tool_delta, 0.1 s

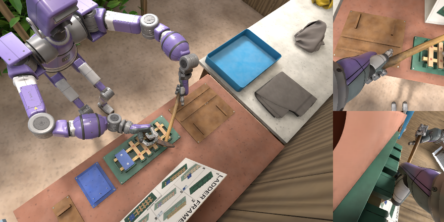R 10 913 247, 58 14 -80, 81 -5 58, 0, tips 17 39 107, 19 51 108, 7 44 67, -10 41 60. L 95 896 512, -69 71 -13, -71 -65 27, 0, tips 64 -96 79, 22 -38 63, 6 -41 52, -12 -41 47. Base. Camera 1770, 7 90 42, 100 -8 0

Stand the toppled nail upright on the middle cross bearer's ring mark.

R503500500500500500500t501503499i501497498m500500500r500500500 L501500499500502502500t500501501i500499495m499497500r500499499 B500500500
